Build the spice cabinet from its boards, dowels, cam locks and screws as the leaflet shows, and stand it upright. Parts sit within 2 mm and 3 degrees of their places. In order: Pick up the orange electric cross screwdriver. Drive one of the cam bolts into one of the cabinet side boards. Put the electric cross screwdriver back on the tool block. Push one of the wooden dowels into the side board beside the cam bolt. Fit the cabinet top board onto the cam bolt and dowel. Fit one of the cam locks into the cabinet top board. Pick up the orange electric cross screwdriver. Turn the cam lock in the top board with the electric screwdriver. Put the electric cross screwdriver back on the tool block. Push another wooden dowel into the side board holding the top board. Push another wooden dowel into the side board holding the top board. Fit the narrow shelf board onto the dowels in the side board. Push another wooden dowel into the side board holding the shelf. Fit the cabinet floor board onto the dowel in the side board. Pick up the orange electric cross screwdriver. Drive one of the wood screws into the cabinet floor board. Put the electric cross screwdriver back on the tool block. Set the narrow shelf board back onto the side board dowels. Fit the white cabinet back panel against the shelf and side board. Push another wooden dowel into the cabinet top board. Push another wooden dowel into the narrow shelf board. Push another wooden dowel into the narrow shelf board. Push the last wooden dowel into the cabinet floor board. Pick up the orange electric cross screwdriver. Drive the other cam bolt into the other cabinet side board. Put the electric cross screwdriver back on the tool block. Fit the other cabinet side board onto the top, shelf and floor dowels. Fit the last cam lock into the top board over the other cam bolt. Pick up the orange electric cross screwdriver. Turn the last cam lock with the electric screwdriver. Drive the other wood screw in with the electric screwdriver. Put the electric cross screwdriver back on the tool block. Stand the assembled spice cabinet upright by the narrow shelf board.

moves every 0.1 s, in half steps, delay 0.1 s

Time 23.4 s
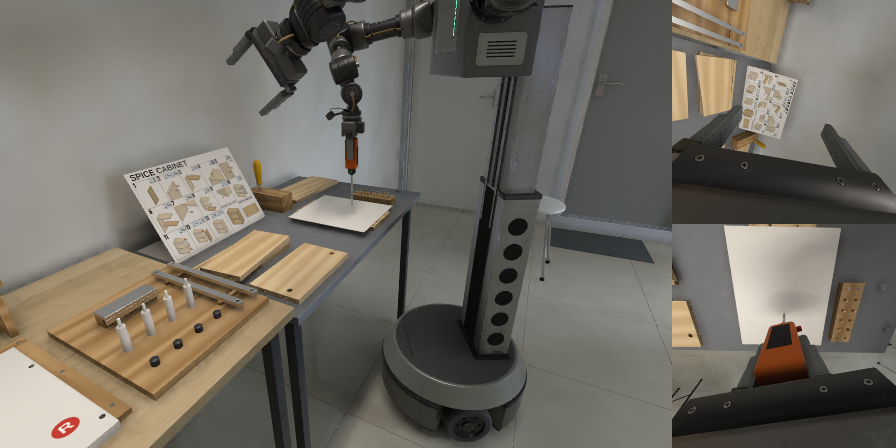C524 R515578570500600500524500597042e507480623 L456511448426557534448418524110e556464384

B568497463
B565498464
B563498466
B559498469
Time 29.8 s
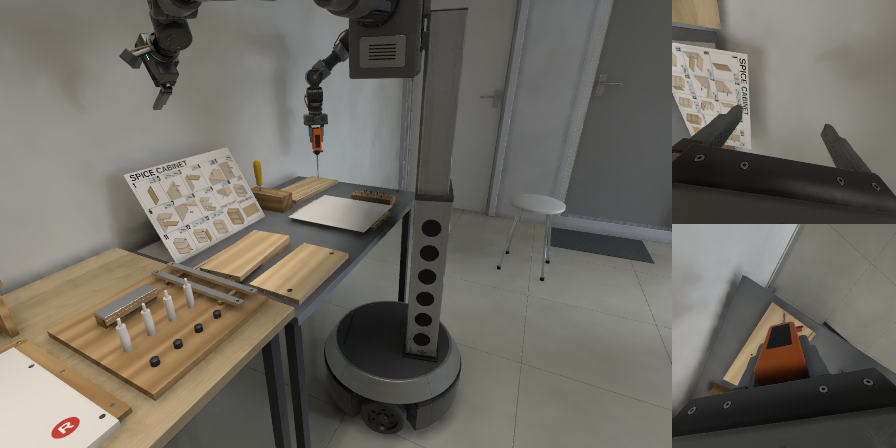C524 R476587695500600500596500529042e522476697 L380511494436557551455418535110e461463409

hold
R502514502
R502516502
hold
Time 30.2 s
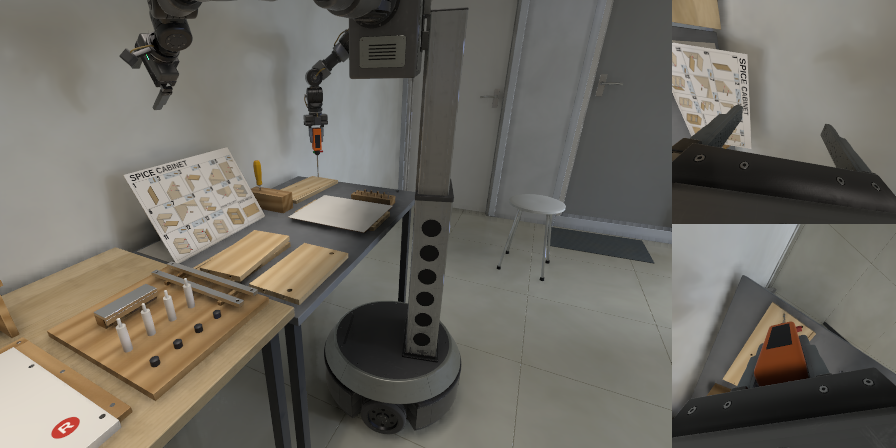C524 R476587695500600500596500529042e522477697 L380511494436557551455418535110e461463409

hold
R502516502
R502516502
R502516502
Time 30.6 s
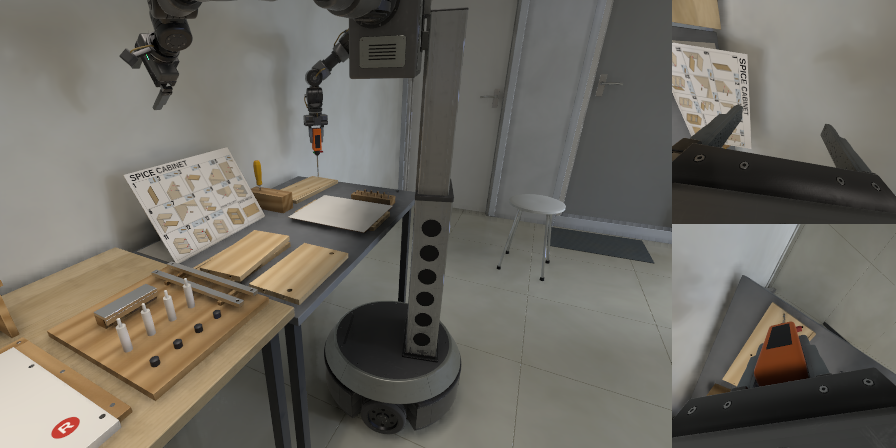C524 R476587695500600500596500529042e522477697 L380511494436557551455418535110e461463409

R502516502
R502518502
hold
R502518502
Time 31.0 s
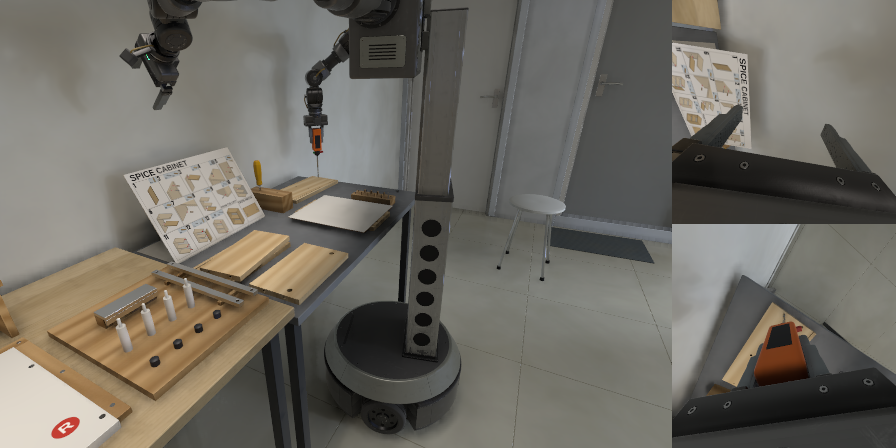C524 R476588695500600500596500530042e521477697 L380511494436557551455418535110e461463409

R502518502
R502518502
R502518502
R502520502
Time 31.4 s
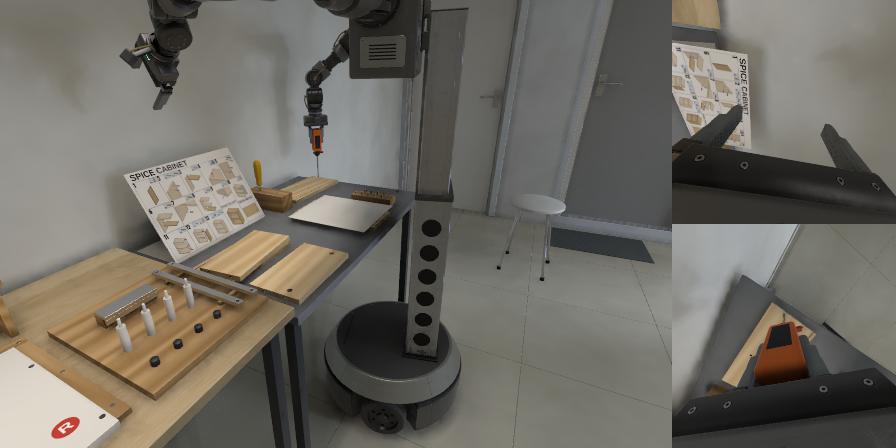C524 R476588695500600500595500530042e521477697 L380511494436557551455418535110e461463409

hold
R502520502
R502520502
R502520502
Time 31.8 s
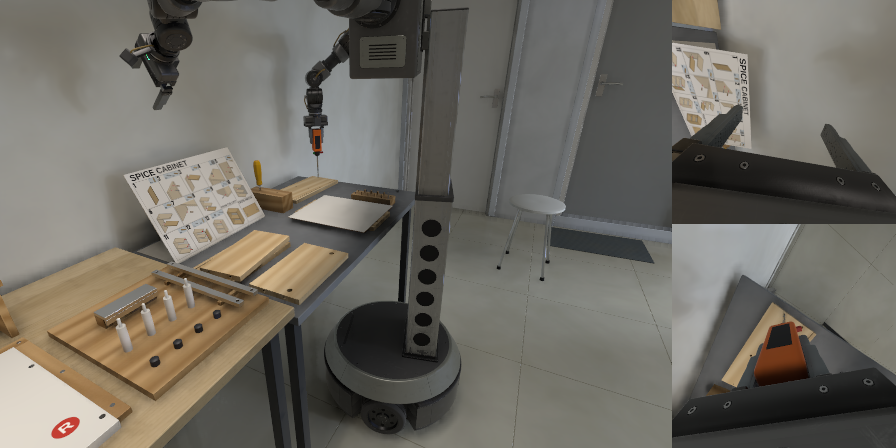C524 R476588695500600501595500530042e521477697 L380511494436557551455418535110e461463409

R502522502
hold
R502522502
hold
